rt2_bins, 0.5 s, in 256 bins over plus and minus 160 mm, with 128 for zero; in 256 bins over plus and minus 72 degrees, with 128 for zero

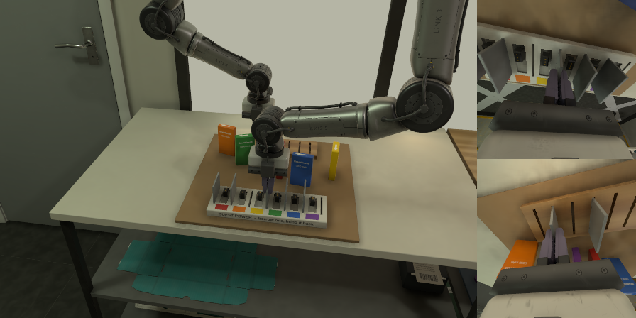R -72 -198 78, 0 0 -100, -41 91 0, 3. L 171 -11 81, -1 0 -100, -42 91 0, 3. Base. Camera 887 405 692, -69 -49 -54, -57 82 -1

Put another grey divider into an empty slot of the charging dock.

0 134 126 154 128 128 128 254 128 128 131 128 128 128 209 128 128 128
